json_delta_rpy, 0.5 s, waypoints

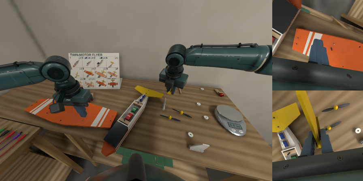R 501 -183 191, 25 -20 -95, -61 -79 1, 15. L 369 226 170, 1 0 -100, 8 100 0, 0. Base. Head 0 38. Camera 116 0 495, 79 0 -62, 0 -100 0

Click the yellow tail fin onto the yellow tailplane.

{"right": {"position": {"x": 105.8, "y": 84.8, "z": -44.9}, "rotation": {"roll": -10.4, "pitch": -14.1, "yaw": 5.5}}, "left": {"position": {"x": -19.7, "y": -119.6, "z": -51.4}, "rotation": {"roll": 0.2, "pitch": 0.2, "yaw": -23.6}}}
